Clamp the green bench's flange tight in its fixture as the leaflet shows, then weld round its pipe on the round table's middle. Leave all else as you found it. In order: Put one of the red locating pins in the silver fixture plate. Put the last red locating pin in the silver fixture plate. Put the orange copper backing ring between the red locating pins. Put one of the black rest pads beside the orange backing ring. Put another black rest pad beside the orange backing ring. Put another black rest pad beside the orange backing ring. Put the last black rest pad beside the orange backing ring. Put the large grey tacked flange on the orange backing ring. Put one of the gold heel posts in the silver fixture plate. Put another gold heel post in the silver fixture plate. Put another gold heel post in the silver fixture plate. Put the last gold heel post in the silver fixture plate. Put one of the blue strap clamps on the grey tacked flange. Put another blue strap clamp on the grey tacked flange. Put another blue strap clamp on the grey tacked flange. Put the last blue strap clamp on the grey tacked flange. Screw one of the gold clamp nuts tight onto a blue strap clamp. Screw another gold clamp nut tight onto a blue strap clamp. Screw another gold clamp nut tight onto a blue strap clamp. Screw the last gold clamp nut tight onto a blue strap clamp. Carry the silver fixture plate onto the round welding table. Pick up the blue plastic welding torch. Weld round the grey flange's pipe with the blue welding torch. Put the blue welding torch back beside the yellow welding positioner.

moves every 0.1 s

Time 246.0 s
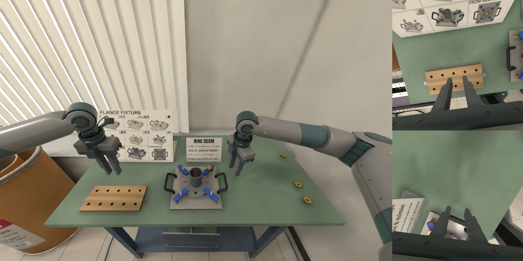C536 R545629347500600500533500406038e625567316 L414615334500600500600500500029e346560284 E500535

R553499481499475500500e543492463
R554499482500475500500
R554499482500475500503
R553500481500475500500
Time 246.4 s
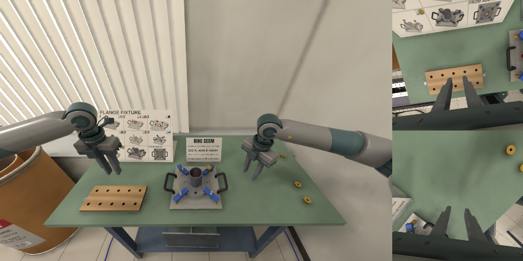C536 R562629341500600500558501418038e639565303 L413615334500600500600500500029e346560284 E500535

R553500481499475499500
R553500481499475499500
R553499481500475499500
R553499481500475500500
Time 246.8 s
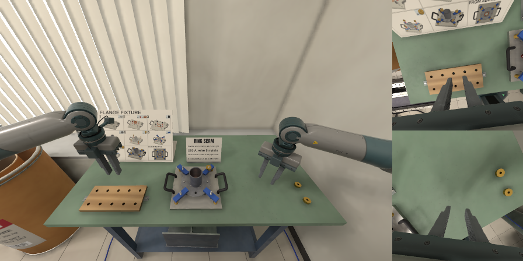C536 R579629336500600500578500437041e650564288 L413615335500600500600500500029e346560284 E500535

R553499481500475500500
R553499481500475500500
R553499482500475500503
R552499482500475499500
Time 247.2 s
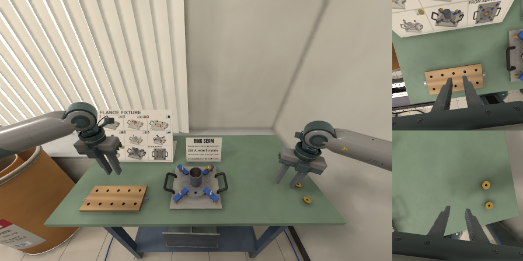C536 R596629330499600500592501461044e658562272 L413615335500600500600500500029e346560284 E500535

R552499482500475499500
R550500482500475499500
R548503483500476500500
R542510485500479500500
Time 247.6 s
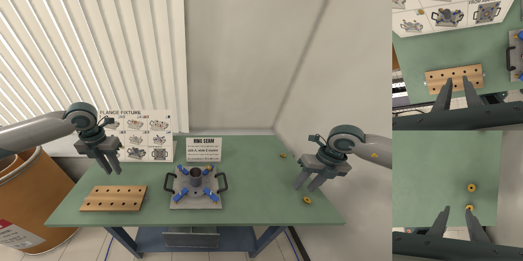C536 R612629325500600500599500487044e663560257 L413615335500600500600500500029e346560284 E500535

R535518488500483500500
R524524491500489499500
R514524494
R506517497
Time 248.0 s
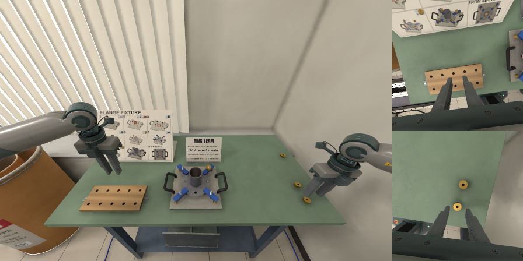C536 R621636322499600500600501503044e665560249 L413615335500600500600500500029e346560285 E500535

hold
R500502499
hold
hold
hold
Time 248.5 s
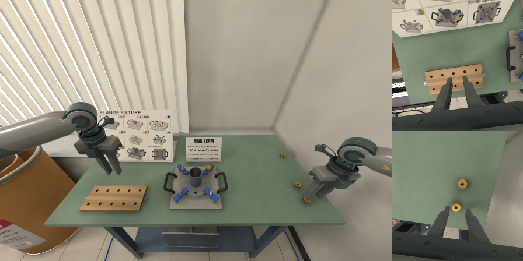C536 R622638322500600500600500503044e665560249 L413615335500600500600500500029e346560285 E500535

R499499499
R498499499
hold
R498499499
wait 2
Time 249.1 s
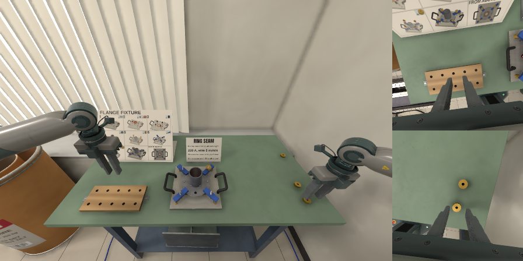C536 R621638322500600500600500503044e665560249 L413615335500600500600500500029e346560285 E500535

hold
R499505499
R498511499500500500496
R498518500
R498522500500500500496
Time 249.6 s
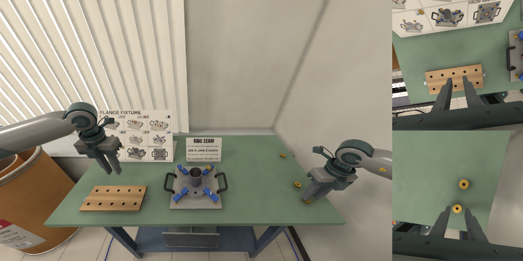C536 R621641322500600500600500503040e665561250 L413615335500600500600500500029e346560285 E500535

R498520500
R499517499
hold
R500504499
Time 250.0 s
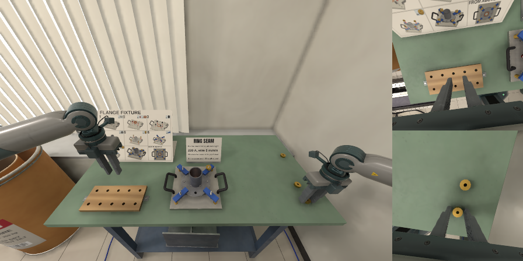C536 R621647322500600500600500503036e664562251 L413615335500600500600500500029e346560284 E500535

hold
R499500499500501500496
hold
hold
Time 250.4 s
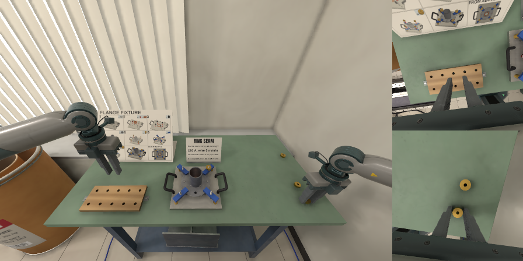C536 R621648322500600500600500502032e664562251 L413615335500600500600500500029e346560285 E500535

R500499499
R500499499500500500468
hold
hold
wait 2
